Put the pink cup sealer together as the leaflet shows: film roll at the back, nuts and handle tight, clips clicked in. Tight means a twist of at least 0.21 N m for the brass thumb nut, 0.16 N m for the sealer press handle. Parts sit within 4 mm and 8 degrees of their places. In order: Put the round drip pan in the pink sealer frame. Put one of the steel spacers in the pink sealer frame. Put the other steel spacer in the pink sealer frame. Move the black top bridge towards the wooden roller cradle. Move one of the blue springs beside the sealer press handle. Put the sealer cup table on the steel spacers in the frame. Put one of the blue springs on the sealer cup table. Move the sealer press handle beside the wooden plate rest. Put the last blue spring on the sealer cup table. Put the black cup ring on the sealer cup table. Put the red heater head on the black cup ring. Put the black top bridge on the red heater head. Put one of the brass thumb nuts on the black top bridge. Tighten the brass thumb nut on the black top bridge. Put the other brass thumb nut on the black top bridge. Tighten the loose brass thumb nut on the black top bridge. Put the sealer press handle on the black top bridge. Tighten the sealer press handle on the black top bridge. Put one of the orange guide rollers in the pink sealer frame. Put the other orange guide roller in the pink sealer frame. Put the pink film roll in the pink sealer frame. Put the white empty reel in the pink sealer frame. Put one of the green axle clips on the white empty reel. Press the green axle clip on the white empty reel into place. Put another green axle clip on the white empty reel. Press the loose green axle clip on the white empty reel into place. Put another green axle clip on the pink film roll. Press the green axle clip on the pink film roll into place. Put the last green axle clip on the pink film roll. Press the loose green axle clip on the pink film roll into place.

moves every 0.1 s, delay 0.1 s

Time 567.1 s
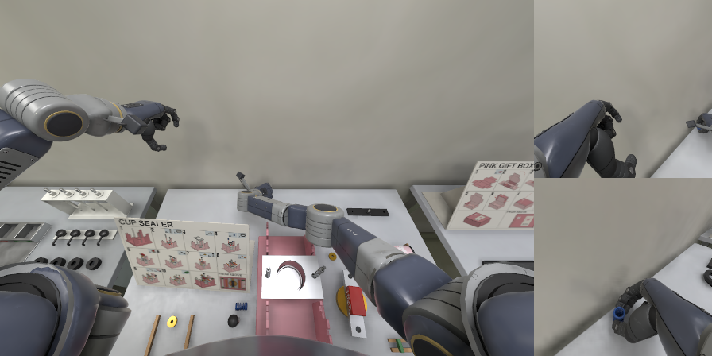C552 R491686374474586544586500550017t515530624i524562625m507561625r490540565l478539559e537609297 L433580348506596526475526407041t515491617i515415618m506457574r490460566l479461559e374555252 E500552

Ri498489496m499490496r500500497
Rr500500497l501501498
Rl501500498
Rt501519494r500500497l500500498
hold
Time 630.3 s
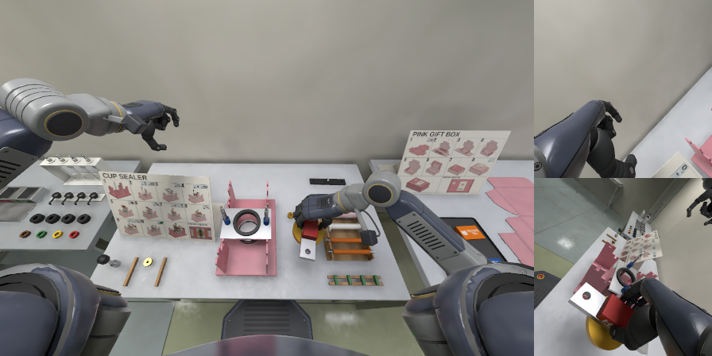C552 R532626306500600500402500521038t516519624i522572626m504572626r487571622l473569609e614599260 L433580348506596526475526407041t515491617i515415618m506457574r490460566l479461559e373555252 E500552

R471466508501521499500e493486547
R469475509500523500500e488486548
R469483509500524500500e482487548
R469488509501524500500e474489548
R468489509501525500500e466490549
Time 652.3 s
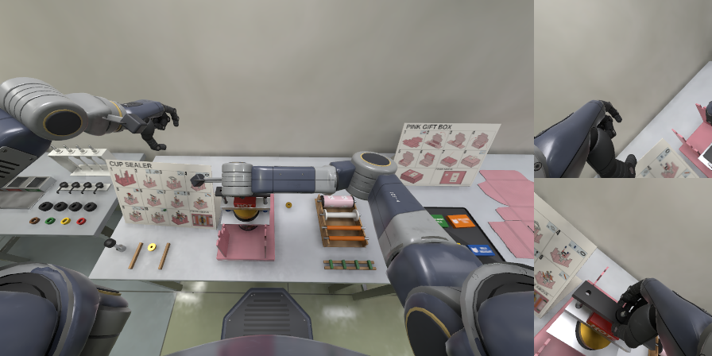C552 R480627335499600500498500600028t515525624i522567625m504567626r488567622l473562609e560581314 L433579348507596526475526407041t515491617i515415618m506457574r490460566l479461559e374555252 E500552

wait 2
R501499499500499500500
R501499499500498500500
hold
R501499499500500500500
R501500499500502500500
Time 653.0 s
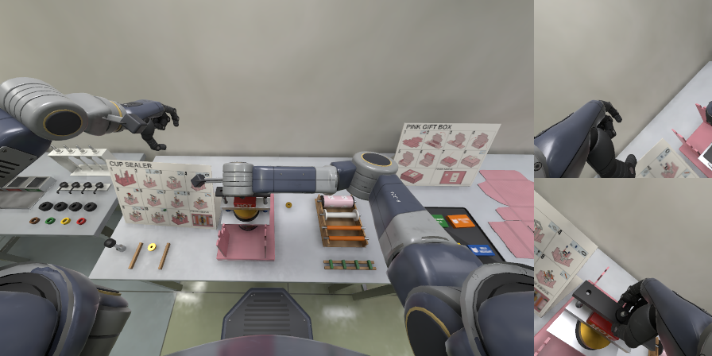C552 R480627335499600499496501600028t515525624i522567626m504567626r488567622l473562609e560581314 L433579348507596526475526407041t515491617i515415618m506457574r490460566l479461559e374555252 E500552

R501500499500503500500
R501499499500503500500e497497501
R501499499
hold
R501499499500499500500
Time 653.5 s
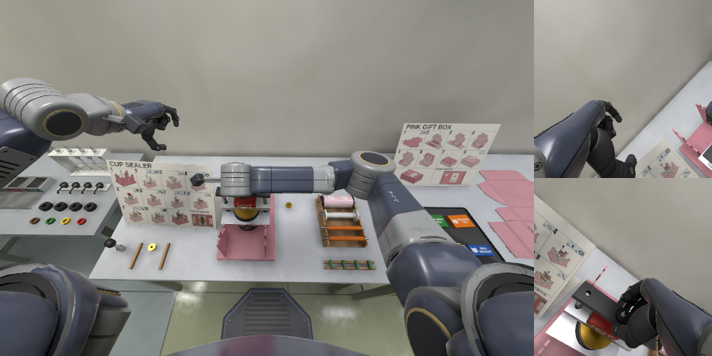C552 R480628335499600499500501600028t515525624i522567625m504567626r488567622l473562609e559581315 L433579348507596526475526407041t515491617i515415618m506457574r490460566l479461559e374555252 E500552

R501499499500498500500
hold
hold
R501506498
R501513498
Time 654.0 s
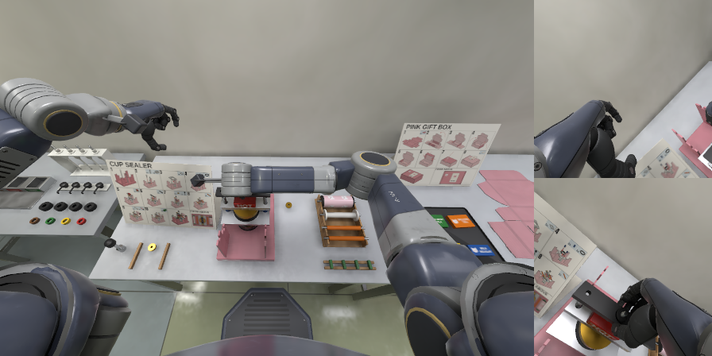C552 R480629335499600499498501600028t515525624i522567625m504567626r488567622l473562609e559582314 L433579348507596526475526407041t515491617i515415618m506457574r490460566l479461559e374555252 E500552

R502514499
R502510499
R501504499
Rt502538484i498477492m501487495
R501500499
hold
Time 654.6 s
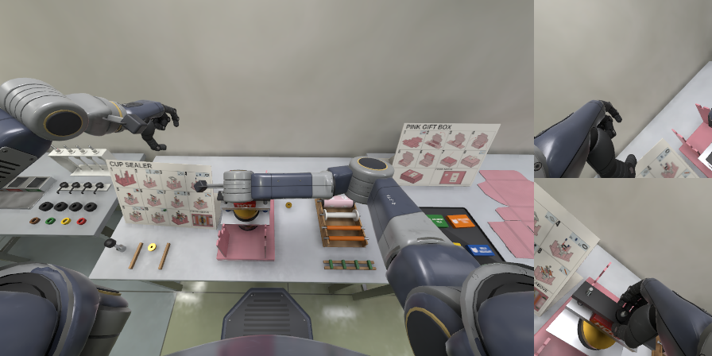C552 R480634335499600499498501600028t515525624i520567626m504567626r488567622l473562609e560584314 L433579348507596526475526407041t515491617i515415618m506457574r490460566l479461559e374555252 E500552

hold
Lt500502501i500497502m500500504
Lt501508505i503490506m499495522
Lt501515506i505486506m498473543
Lt500516504i506485503m500448544
Lt499512501i506493501m501445527
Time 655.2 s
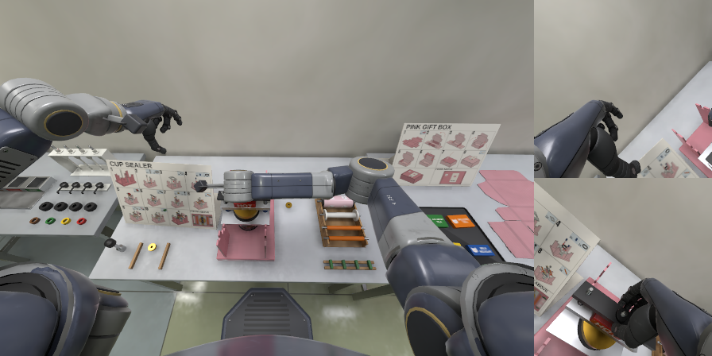C552 R480634335499600499498501600028t515525624i520567626m504567626r488567622l473562609e560584314 L433579348507596526475526407075t516506623i520399624m504432618r490460566l479461559e374555252 E500552

Lt500506500m502462508
Lt500503500i502498500m501483500
hold
hold
Rt501526492i500485496m500491497r500495498 L486506493497506502500t500490501i500510501m500506500
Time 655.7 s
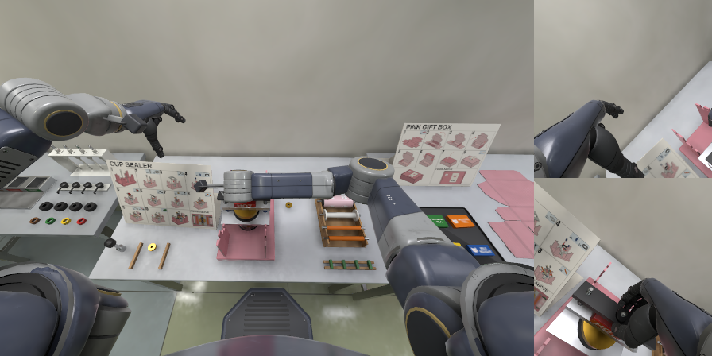C552 R480634335499600499498501600028t515525624i520567626m504567626r488567622l473562609e560584314 L433579348507596526475526407096t515512623i524394624m506394625r490460566l479461559e374555252 E500552

Rt500506499i500496499m500498499r500499500 L470512488493512504500t500484501i500515501m500512500
R501499499t500499500i500501500m500501500r500501500l500501500 L460516485491516504500t500485501i500514501m500512500
R502497499t500498500i500503500m500503500r500503500l500503500 L456518483490518504500t500488500i500512500m500512500
R507484500t500498499i500504500m500504500r500504500l500504500e507491503 L457518483491518505500i500510500m500512500e500512493
R516471501501499500500t500495500i500505500m500505500r500505500l500508500e515485503 L461516484491517505500t500493500i500504500m500511500e499505498
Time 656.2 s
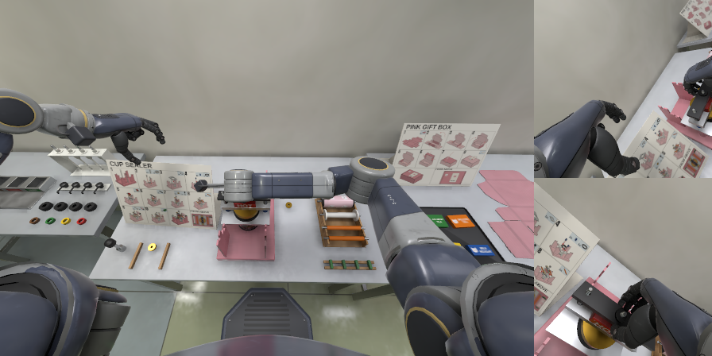C552 R481631335499600499498501600034t516521624i521570626m504570626r488570622l473565609e561582314 L412588340504600509448510415064t515493624i524415626m506412625r490460566l479461559e374564244 E500552

R530468502503498501500t500491500i500509500m500509500r500510500l500513500e530485500 L470512487493514504500i500503500m500505500e501502503
R542472504504497501500t500494500i500507500m500507500r500508500l500513500 L480508491495510503500t500496500i500502500
R547474505504496500500r500505500l500509500 L490504495t500485499i499509499m500506499r500499498l500500498
R548474506504496500500l500505500e549489484 L498501498499501502500t500495500i500502500m500503500r500499500l500501500
R547474505504496500500t500501500l500502500e549488480 Lt500503500i500499500m500501500l500500501
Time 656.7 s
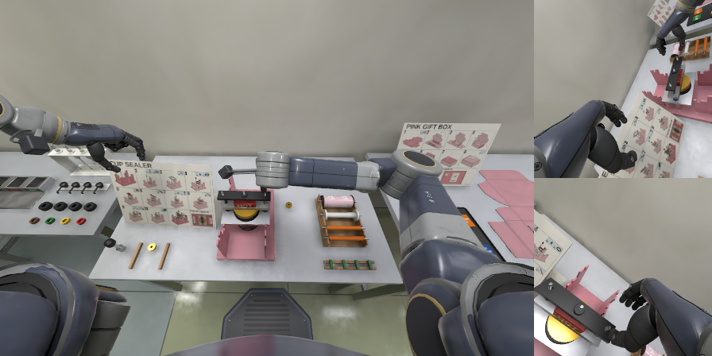C552 R502615339498600506492494600049t515514624i521579626m504579626r488579622l473580609e584576310 L402593335500600500436500424043t515480624i523422625m506421625r490460565l479461558e373565244 E500552

R547475505504496500500e548489475 L501499498500500500500m500498500r500500501
R547475505503496500500e547491470 Lm500498500
R547474506504496501500e546492464 Li500499500
R547474506504497501500e541493462
R548475505504497500500e537495459
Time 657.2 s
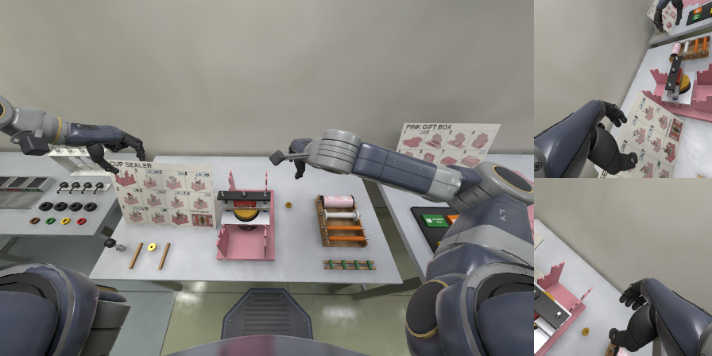C552 R527601343496599513485486598049t515515624i521579626m504579626r488579622l473581609e609571292 L402593335501600500436500424054t515488624i523419625m506418625r490459566l479461560e373565245 E500552

R548475505504496500500e531498457
R547474506504496500500e527499457
R547475505504496501500e522500457
R547475505504497501500e517501460
R545476505504497500500e512502466
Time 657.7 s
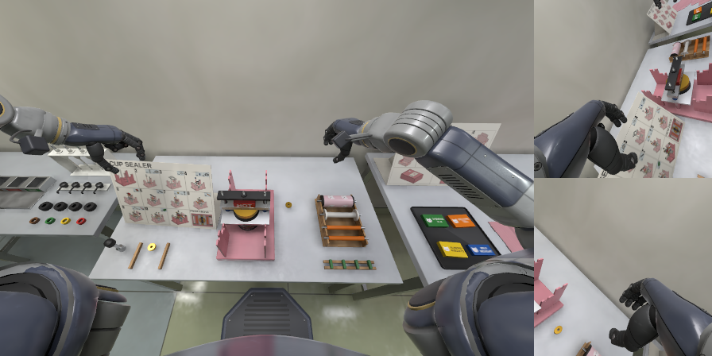C552 R553587346494598521479479595049t515515624i521579626m504579626r488579622l473581609e623570269 L402593335501600500436500424054t515488624i524419625m506418625r490459566l479461560e373565245 E500552

R541478505503497500500e508503474
R532483504503497500500e505503481
R522488502502498500500e503501488
R511494500
hold
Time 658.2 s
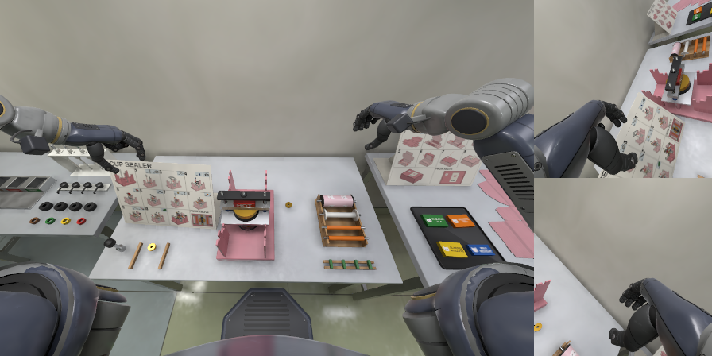C552 R568579349493597525475475593049t515515624i521579626m504579626r488579622l473581609e625571259 L402593336500600500436500424054t515488624i524419625m506418625r490459566l479461560e373565245 E500552

hold
R500500499
hold
R500500499 L500499499
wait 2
B499501500
B493505500
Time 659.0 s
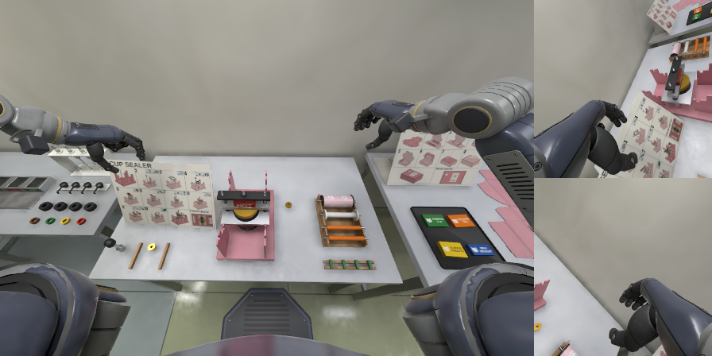C552 R568580349493597524475475593049t515515624i521579626m504579626r488579622l473581609e625571259 L401593336500600500436500424054t515488624i524419625m506418625r490459566l479461560e373565245 E500552

B482513500
B469522500
L495499493 B460528499
L494499493 B455532499
B456532499
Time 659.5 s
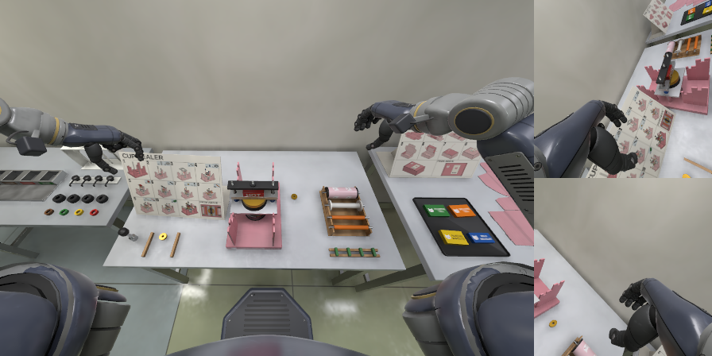C552 R567579348493597525475474593049t515515624i521579626m504579626r488579622l473581609e625571259 L401592335500600500436500423054t515488624i524419625m506418625r490459566l479461560e373565244 E500552

B461528500
R502503505 B471521500
B483512500
hold
hold
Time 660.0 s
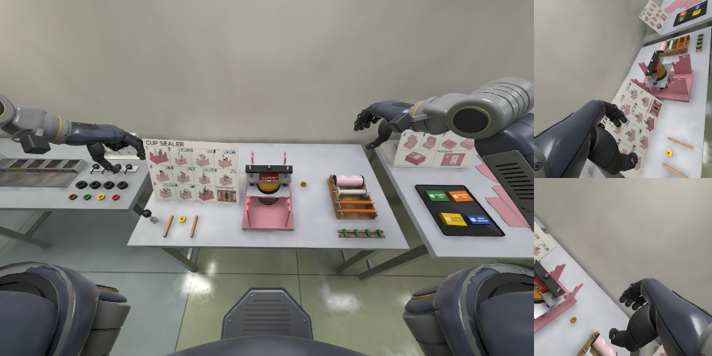C552 R568579349494597525475474593049t515515624i521579626m504579626r488579622l473581609e627571261 L402593336501600500435501424054t515488624i524419625m506418625r490459566l479461560e374565247 E500552

hold
hold
hold
hold
hold
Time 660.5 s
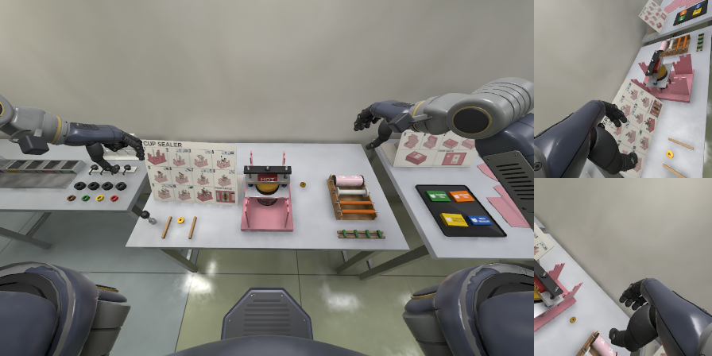C552 R568579349493597525475475593049t515515624i521579626m504579626r488579622l473581609e626571259 L401593335501600500436500424054t515488624i524419625m506418625r490459566l479461560e373565245 E500552

hold
hold
L501517500
R500499498 L500535498
L500547498e504526495
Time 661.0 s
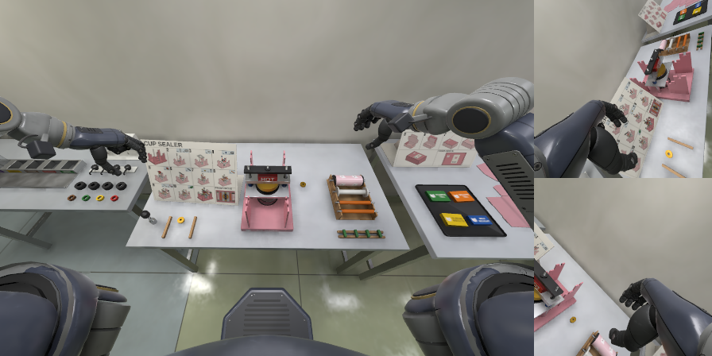C552 R567580349493597524475475593049t515515624i521579626m504579626r488579622l473581609e625571259 L401600335501600500436500424054t515488624i523419625m506418625r490459566l479461560e373570244 E500552

L500552499e505525495
L501554500e506526495
L501554500e507527496
L501554500e509528498
L500554500e510527499
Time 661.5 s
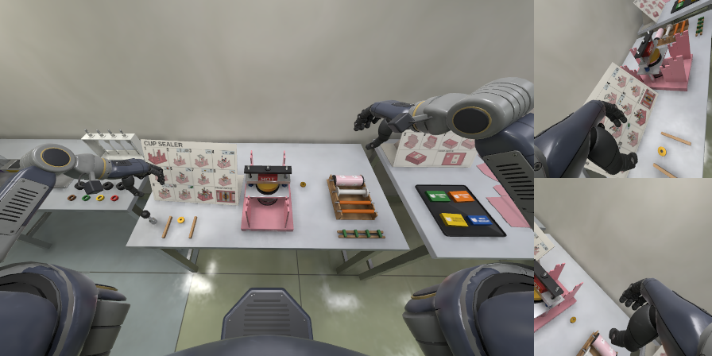C552 R567579349493597524475475593049t515515624i521579626m504579626r488579622l473581609e625571259 L402630336501600500436500424054t515488624i523419625m506418625r490459566l479461560e377585242 E500552

L500554499e511526500
L501554499e512526501
L501553500e512524503
L501553500e513523505
L501551500e514522506
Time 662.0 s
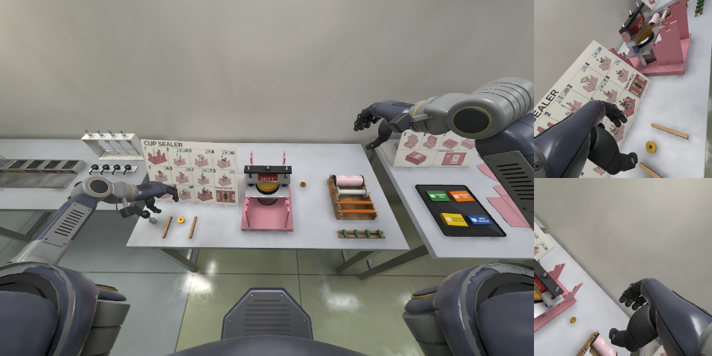C552 R567579349493597524475475593049t515515624i521579626m504579626r488579622l473581609e625571259 L402660336501600500435500424054t515488624i523419625m506418625r490459566l479461560e384598243 E500552

L501547499e514520507
L501537499
L500525499500500501500
L500512499
hold
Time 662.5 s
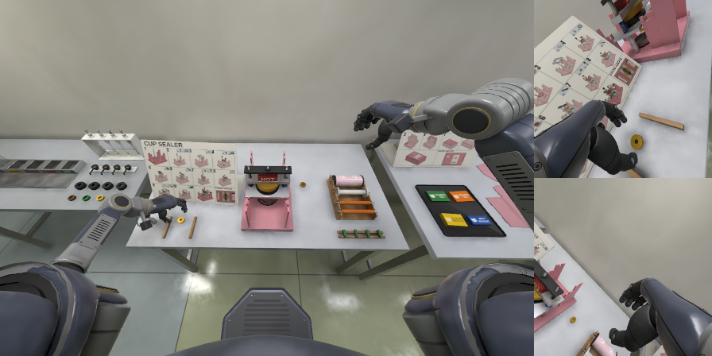C552 R567580349493597524475475593049t515515624i521579626m504579626r488579622l473581609e625571259 L402678336500600499435500424054t515488624i523419625m506418625r490459566l479461560e389606245 E500552

hold
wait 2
L500499500
hold
L500499500
hold
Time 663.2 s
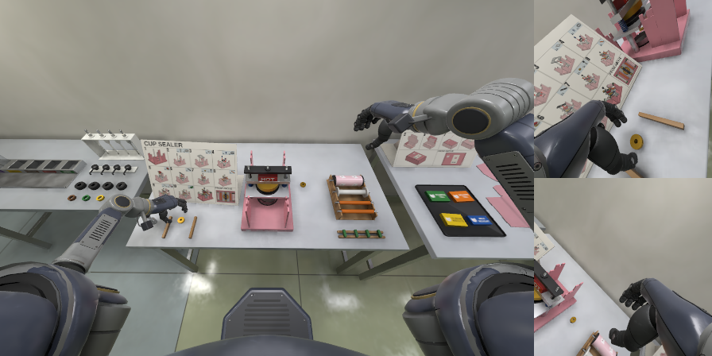C552 R567580349493597524475475593049t515515624i521579626m504579626r488579622l473581609e625571259 L402678337500600500435500424054t515488624i523419625m506418625r490459566l479461560e389606245 E500552

hold
L499512499501500500500t500495500i500504500m500504500
L499524498t500487500i500512500m500512500
L500527498i500512500
L500521499t500489500i500512500m500512500
L500512499t500490500i500512500m500512500
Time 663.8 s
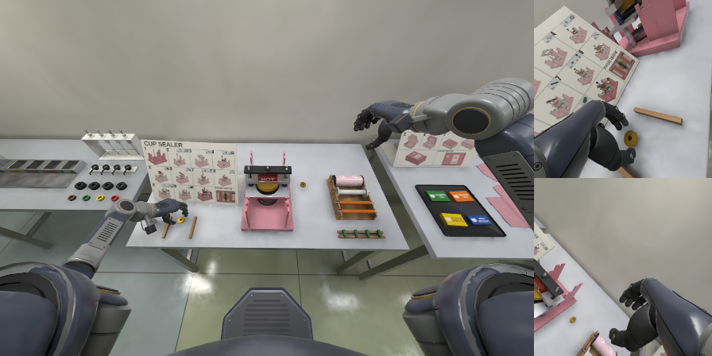C552 R567580349493597524475475593049t515515624i521579626m504579626r488579622l473581609e625571259 L402687336500600500435500424032t515477624i524430625m506429625r490459566l479461560e393610247 E500552

Lt500490500i500505500m500507500
Lt500501500m500501500
Lt501495498i499503499m500501499r500500499l500500499
Lt501490496i499507498m500505497r500500497l500500497
Lt502485495i499508497m500507497l501500497
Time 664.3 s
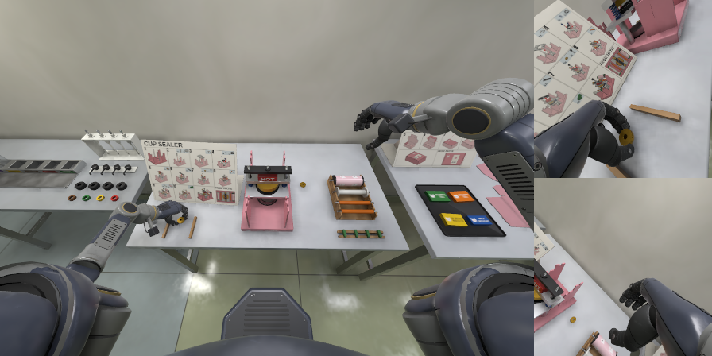C552 R567580349493597524475475593049t515515624i521579626m504579626r488579622l473581609e625571259 L402689336500600500435500424023t515473625i524435626m506435626r490459566l478461559e394611248 E500552

Lt501486496r500500497
Lt501486497i499508498r500500497l501499498
Ll501499498
Lr500500497l500500498
L501496500r500500497l500500498
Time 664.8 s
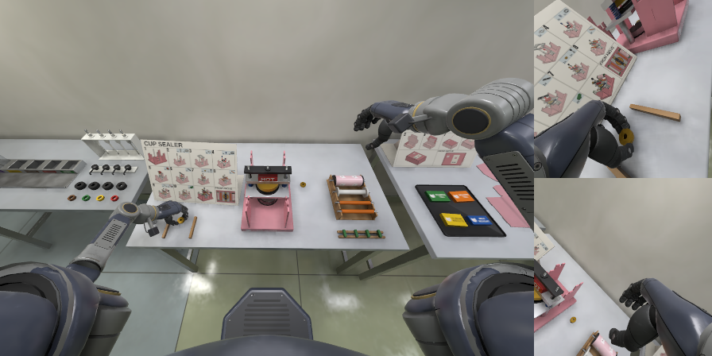C552 R567580349493597524475475593049t515515624i521579626m504579626r488579622l473581609e625571259 L402689336500600500435500424022t515472624i524436626m506436625r490459561l479460555e394611248 E500552

L502481500500499500500e491492496
L504465501500497500500r500499497l500499498e486486490
L512457503500490500500e486485487
L521456506500483500500e489485488
L527464508500479500500t502486496r500499499l500499498
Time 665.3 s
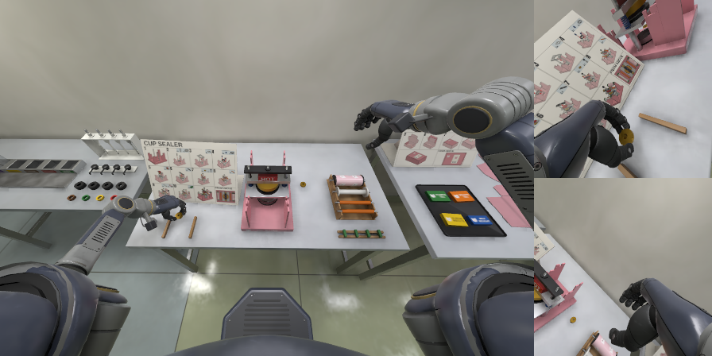C552 R567579349493597524475475593049t515515624i521579626m504579626r488579622l473581609e626571259 L406674338500600500444500417021t515472624i524436626m506436625r490459557l478459552e388604242 E500552

L530473509500476500500
L532477510500475499500
L532477511500475499500r499499499
L531477511500475500500
L530477511500474500500
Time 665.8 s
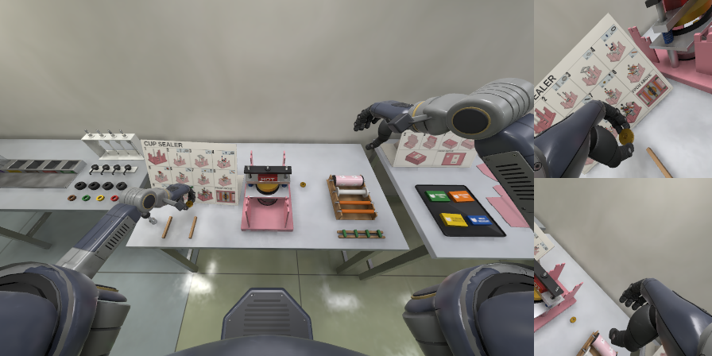C552 R567580349493597524475475593049t515515624i521579626m504579626r488579622l473581609e625571259 L422660344500600500485500401021t515472624i524435626m506436625r490458556l478458551e392609245 E500552

L530477510500474500500
L530477510500474500500
L530478510501474500500
L531478510500475500500e520502547
L530478510500475500500e520495552
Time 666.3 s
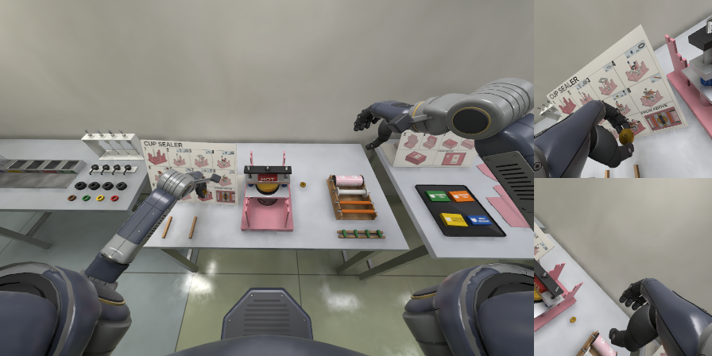C552 R567580349493597524475475593049t515515624i521579626m504579626r488579622l473581609e625571259 L439648350500600500533500406021t515472624i524435626m506436625r489457556l478458551e404616264 E500552

L530478511500475501500
L531478510500475500500
L531477510500475500500
L531477510500475500500
L532478510500477500500e534475544
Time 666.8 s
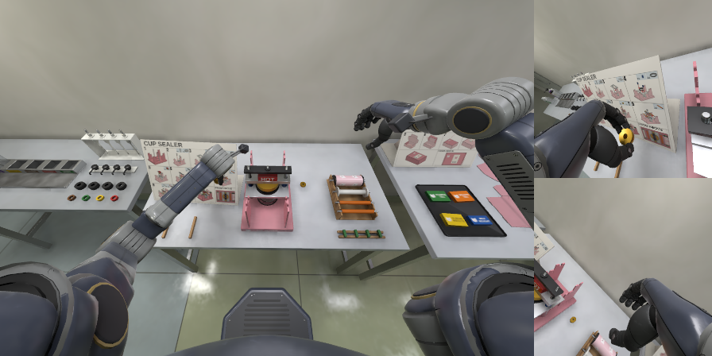C552 R567579348493597524475475593049t515515624i521579626m504579626r488579622l473581609e625571259 L455635356500600500573500432021t515472624i524435626m506436625r489457556l478458551e421610291 E500552

L529482508500484499500e510449546
L516487504500487500500e494438540
L506490502500487500500e501455526
L508491502499489500500e510469518
L515489504499488500500e518464519
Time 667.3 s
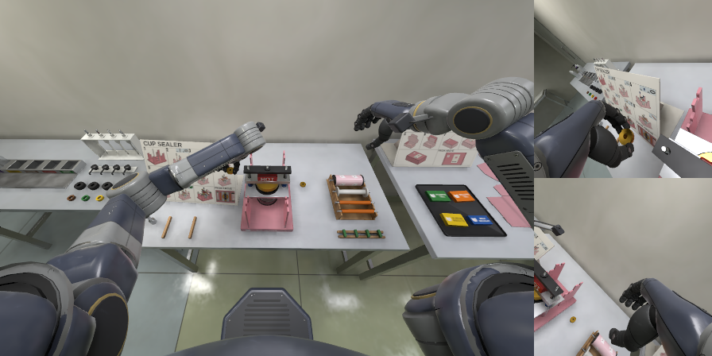C552 R567579348493597524475475593049t515515624i521579626m504579626r488579622l473581609e625571259 L466628359500600500590500456021t515472624i524435626m506436625r489457556l478458551e426586309 E500552

L522484507500482500500e529453522
L527480509500477500500e542452520
L528482510500477499500e546461513
L524491507500481499500i498509497e541472506
L513507503500488499500e527489502
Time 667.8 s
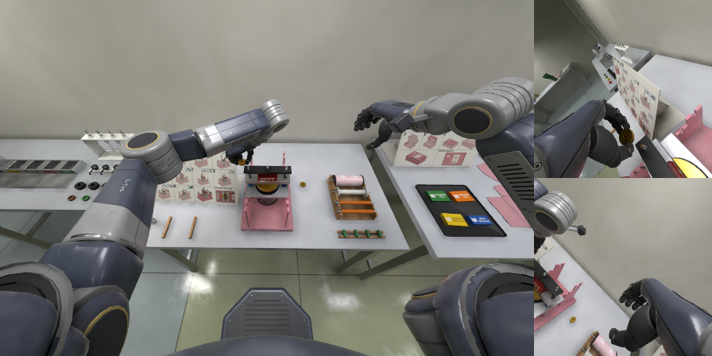C552 R567580348493597524475475593049t515515624i521579626m504579626r488579622l473581609e625571259 L479620364500600500600500491021t515472624i524435626m506436625r489457556l478458551e446565317 E500552

L504514501500495500500
L499509499500499500500
L498502499
hold
hold
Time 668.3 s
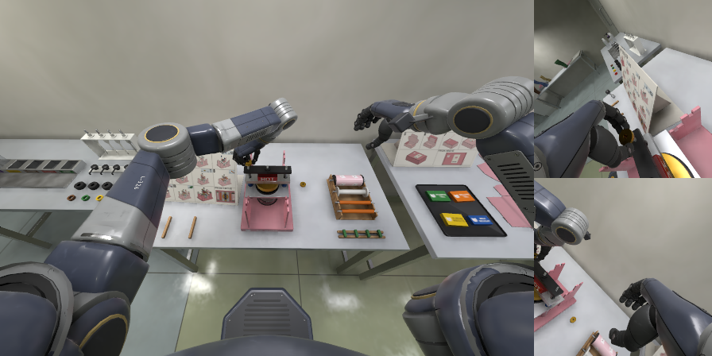C552 R567579348493597524475475593049t515515624i521579626m504579626r488579622l473581609e625571259 L482623365500600500600500499021t515472624i523436625m506436625r489457556l478458551e449565317 E500552

hold
hold
L499500498
hold
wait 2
L498501499
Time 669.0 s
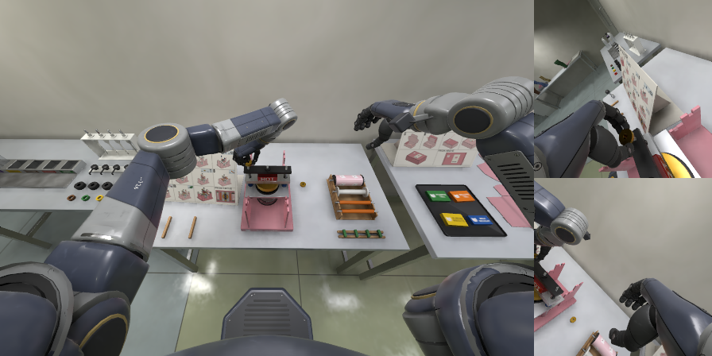C552 R567579348493597524475475593049t515515624i521579626m504579626r488579622l473581609e625571259 L482624365500600500600500499021t515472624i523436625m506436625r489457556l478458551e449565317 E500552

L497504499501500499500
L496505498
L497504498501500499500
L498504499
L499505499
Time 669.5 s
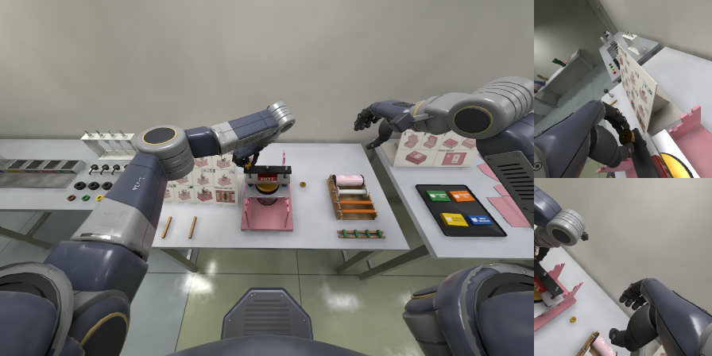C552 R567579348493597524475475593049t515515624i521579626m504579626r488579622l473581609e625571259 L481626365501600501600499499021t515472624i523436625m506436625r489457556l478458551e447567317 E500552

L499505499
L499505499
L499505499
L498504498
L499499499
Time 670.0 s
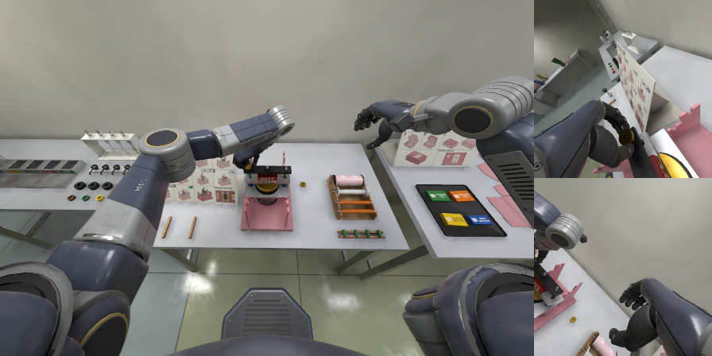C552 R567579348493597524475475593049t515515624i521579626m504579626r488579622l473581609e625571259 L481629365501600501600499499021t515473624i523436625m506437625r489457556l478458551e447568317 E500552

L499499499
hold
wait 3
L499500498500499500500t501487497i499507498m500504499
Lt501494499i500503500m500502500
L499500498500499500500t500501500i500499500m500499500
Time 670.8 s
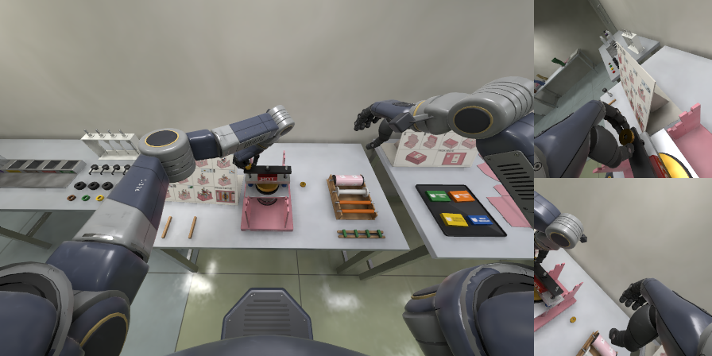C552 R567579348493597524475475593049t515515624i521579626m504579626r488579622l473581609e625571259 L481629365501600501600499500022t515473624i523436625m506436625r489457556l478458551e448568317 E500552

L499500498500500500500t500502500i500498500m500498500
L499500498500506500500t500503500i500497500m500497500
L498500499500514500500t500504500i500496500m500496500
L498499499500521499500t500503500
L499499499500525499500i500497500m500497500r500502502l500501501
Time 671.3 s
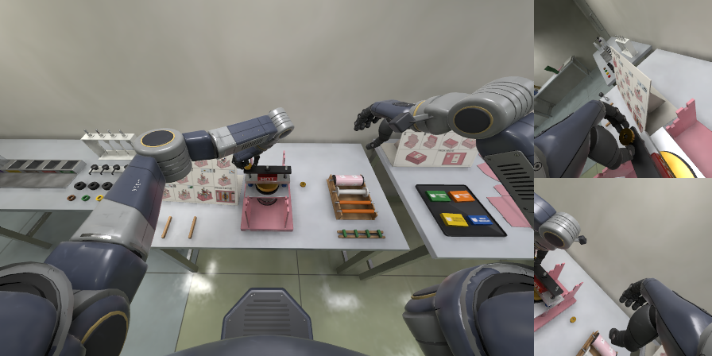C552 R567579348493597524475475593049t515515624i521579626m504579626r488579622l473581609e625571259 L481629365501600500598499481031t515477624i524431626m507432625r489457556l478458551e443568317 E500552

L499499499500527500500m500498500r500502506l501502505e480494499
L499499499500527500500m500498500r500500505l500501504
L499499499500527500500r500500503l501501506
L499499499500526500500r500500502e477492496
L499499499501521500500r500500502l501501504
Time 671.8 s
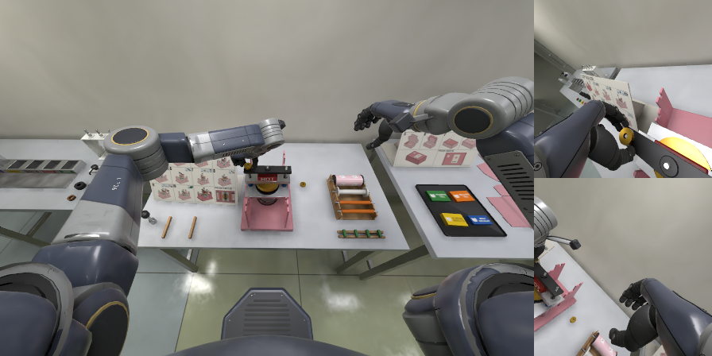C552 R567579348493597524475475593049t515515624i521579626m504579626r488579622l473581609e625571259 L481629365501600500576499435034t515478624i524429626m507429625r490459562l478460557e431565316 E500552

L499499499500515499500r500500502l500500502
L499499499500508499500r500500502
Lr500500502l500500501
hold
L499500499500500500500r500501501
Lr500501501
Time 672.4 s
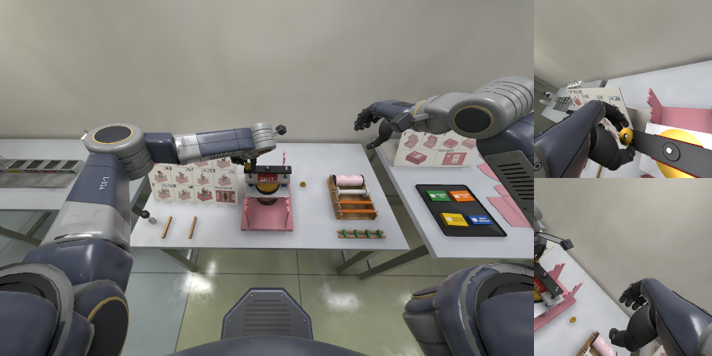C552 R567579348493597524475475593049t515515624i521579626m504579626r488579622l473581609e625571259 L481629365501600500566499425034t515478624i524429626m507429625r490459565l478461560e427564315 E500552

hold
Le500511499
Le500520498
Le500523497
Le500519497
hold
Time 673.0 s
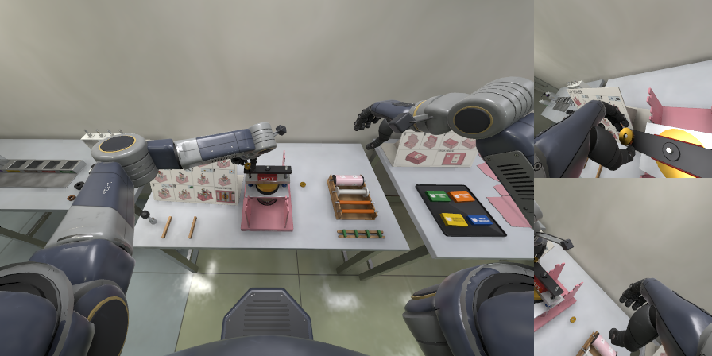C552 R567579348493597524475475593049t515515624i521579626m504579626r488579622l473581609e625571259 L481629365501600499566499425034t515478624i524429626m507429625r490460566l478461560e426572313 E500552

hold
L499499499
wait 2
Lt500493500i500506500m500506500
Lt500489500m500511500
L499499499500501500500t500490500i500506500m500507500
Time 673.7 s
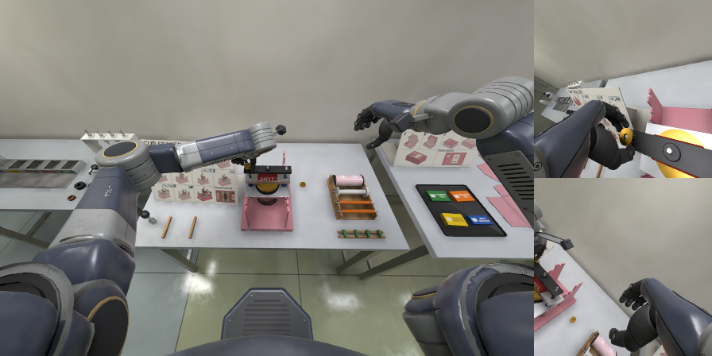C552 R567579348493597524475475593049t515515624i521579626m504579626r488579622l473581609e625571259 L481629365501600500566499425024t515473625i524433626m507434625r490460566l478461560e426573313 E500552

Lt500501500i500506500m500505500
Lt501488496i499507498m499505497r500500499l501500499
L499500499500501500500t502475491i498513496m499511495r500500497l501500497
Lt504464485i497516493m499514492
Lt504466486m500513494r500500497l501500497
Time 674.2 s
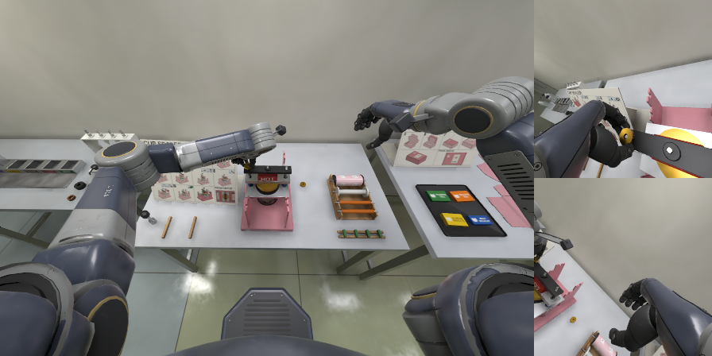C552 R567579348493597524475475593049t515515624i521579626m504579626r488579622l473581609e625571259 L481629365501600499565499424019t515471624i524435625m506438624r490460563l479461557e426573313 E500552

Lt504466486i498518494m500514494r500500497l501500497
Li498518494
L499499500500502500500m499514494r500499497l500500498
L499499500500514500500r500499497l500500498
L499499500501528499500
L499499500500541499500r500499498l500499498e462496485
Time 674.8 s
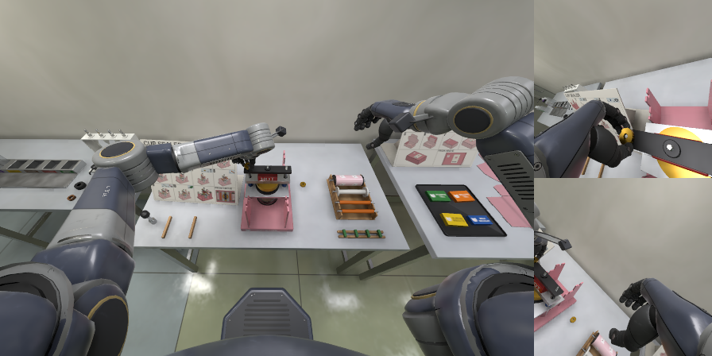C552 R567579348493597524475475593049t515515624i521579626m504579626r488579622l473581609e625571259 L481629365501600499553499415019t514471624i525436625m506438625r490459559l479461554e420572311 E500552

L499499500500549500500
L499499499500550500500e463496480
L499500499500547499500t505466486r500499499l500499499e470489483
L499500499500543499500
L499499498500539499500e485494490
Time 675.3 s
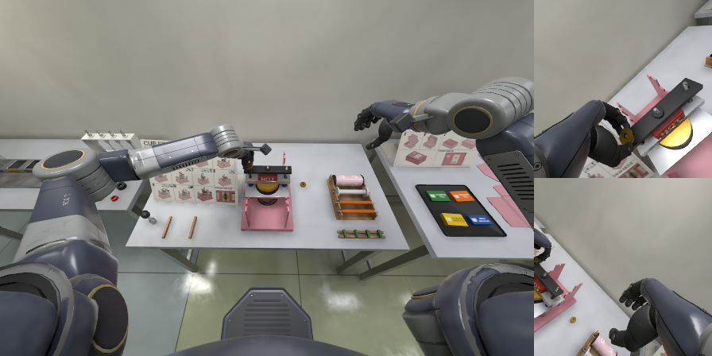C552 R567579348493597524475475593049t515515624i521579626m504579626r488579622l473581609e625571259 L481629365500600498469498405019t515471624i525436626m506438625r490458557l478459552e403568302 E500552

L499499499500536499500t505467486r500499499l500499499
L500499499500535499500
L500499499500536499500
L500499498500536500500
L500499498500539500500
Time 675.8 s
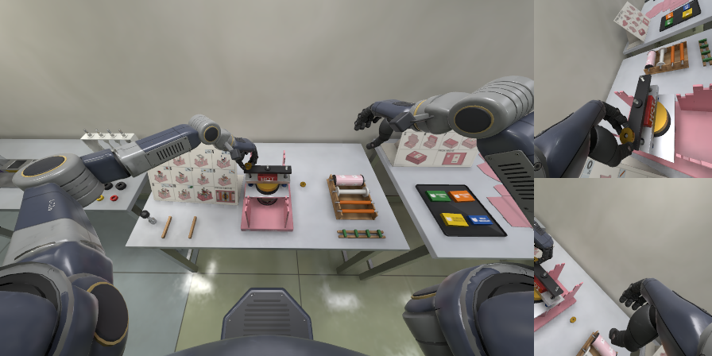C552 R567579348493597524475475593049t515515624i521579626m504579626r488579622l473581609e625571259 L481629366500600498416499446019t516470624i525435626m506438625r490457556l478458551e403573301 E500552

L500500498500544500500i496519493
L499500498500548500500
L499500498500550500500
L499500498501549500500
L499500498501541500500e551486520
